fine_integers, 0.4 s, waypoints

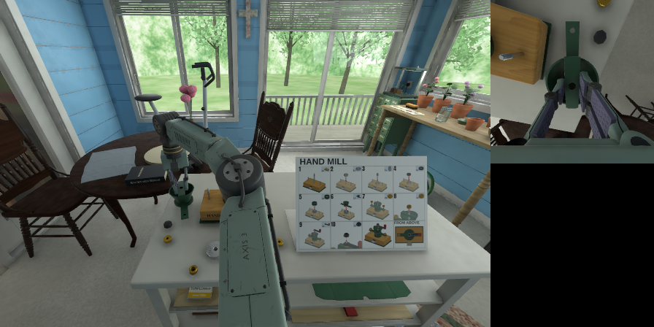R 806 323 111, 0 -1 -100, -41 91 0, 24. Base. Camera 246 11 551, 86 10 -50, 12 -99 0
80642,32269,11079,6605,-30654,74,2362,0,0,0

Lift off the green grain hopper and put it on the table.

80630,32872,7345,6458,-30691,36,0,4,1,-1
